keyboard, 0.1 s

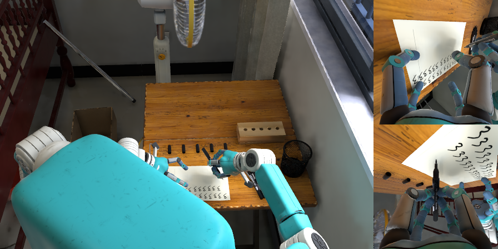R 94 1039 791, -56 69 45, -83 -51 -24, 11, tips 0 -12 122, 13 0 121, 0 13 122, -12 0 121. L -29 1073 752, 72 70 0, 49 -51 71, 79, tips 0 47 123, 46 0 123, 0 -46 123, -47 0 123. Base. Camera 1773, 0 73 68, 100 0 0

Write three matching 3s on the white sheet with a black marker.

R> f1 x11 L> z12
